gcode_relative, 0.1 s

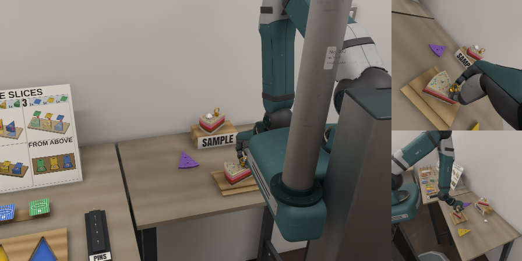R 405 108 71, 0 0 -100, 97 26 0, 2, tips 14 35 124, 16 60 124, 7 44 73. Base. Camera -562 445 785, 84 -16 -51, -17 -98 2

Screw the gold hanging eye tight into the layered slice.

G91 G1 X0.0 Y0.0 Z0.0 A0.0 B0.0 C0.0 S7.8
M100 (thumb) 0.6 -2.4 0.1
M100 (index) 0.6 2.5 0.0
